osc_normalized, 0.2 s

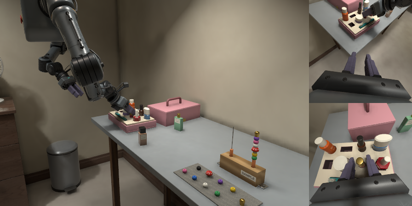R 367 -146 78, 71 16 -68, 22 -97 0, 35. L 141 103 148, 50 -54 -68, -73 -68 0, 29. Base. Camera -67 -1310 453, 43 87 -26, 90 -44 -1

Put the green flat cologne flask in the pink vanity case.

[-0.001, 0.001, 0.092, 0.000, 0.000, 0.000, 0.25, 0.000, 0.000, 0.000, 0.000, 0.000, 0.000, 0.39, 0.000, 0.000, 0.000]
